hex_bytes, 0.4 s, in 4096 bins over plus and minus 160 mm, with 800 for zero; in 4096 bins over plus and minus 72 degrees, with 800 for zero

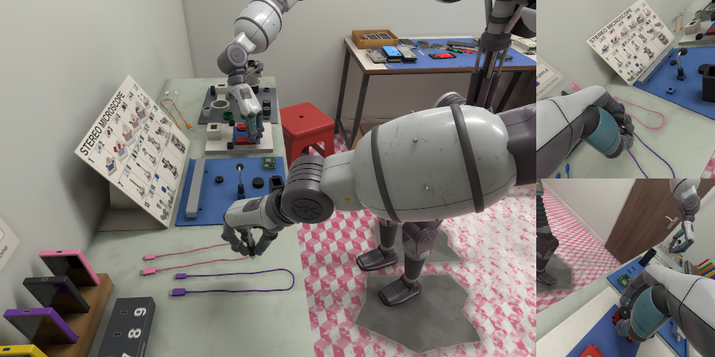R -61 619 966, -1 100 -1, 36 -1 -93, 31, tips 21 32 153, 34 83 155, 9 84 154. L -38 566 434, 0 100 0, 94 0 -34, 5, tips 21 -44 152, 34 -67 154, 9 -71 153. Base. Camera 1478, 0 65 76, 100 1 0

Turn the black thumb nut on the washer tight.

8088008048037FA2FFBC2800800800800800800800800800800800800800800800FFF80C7F47F6800800800800800800800800800
